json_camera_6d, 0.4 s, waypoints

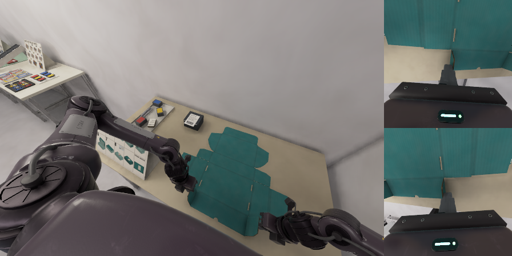R 283 407 531, -22 56 80, 88 47 -9, 0. L -15 299 625, 23 72 66, 88 15 -46, 0. Base. Head 26 49. Camera 747, 0 -66 -75
{"right": {"position": [0.283, 0.407, 0.531], "rotation": [0.431, -0.680, 0.593, 0.876, 0.473, -0.094], "gripper": 0.000}, "left": {"position": [-0.015, 0.299, 0.625], "rotation": [0.427, -0.681, 0.594, 0.875, 0.146, -0.461], "gripper": 0.000}, "base": [0.000, 0.000, 0.000], "head": [0.449, 0.849]}

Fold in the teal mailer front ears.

{"right": {"position": [0.235, 0.391, 0.549], "rotation": [0.432, -0.680, 0.592, 0.875, 0.474, -0.093], "gripper": 0.000}, "left": {"position": [0.033, 0.319, 0.612], "rotation": [0.427, -0.682, 0.593, 0.875, 0.146, -0.462], "gripper": 0.000}, "base": [0.000, 0.000, 0.000], "head": [0.448, 0.849]}
